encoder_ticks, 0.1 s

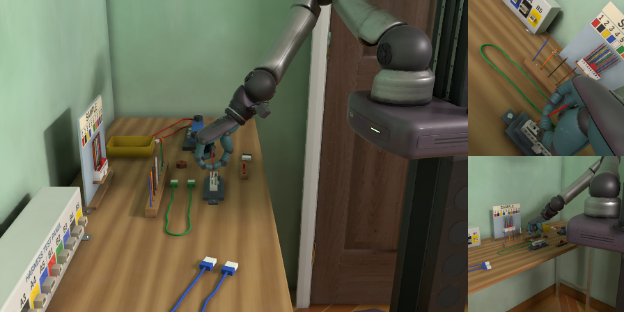R joints 78 69 56 123 33 -23 -98, 470 -120 68, 8 4 -100, 99 9 9, 0, tips 18 39 106, 19 51 108, 7 45 63, -10 43 56, -22 42 51. Torso joints 716. Base. Camera 689 1033 548, -22 -91 -35, -97 23 1
2940,2837,2686,3447,2423,1781,933,0,18,39,106,19,51,108,7,45,63,-10,43,56,-22,42,51,716,0,0,2048

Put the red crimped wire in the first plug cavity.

2940,2852,2683,3444,2411,1774,933,0,22,63,86,25,27,85,7,45,63,-11,43,56,-22,42,51,716,0,0,2048
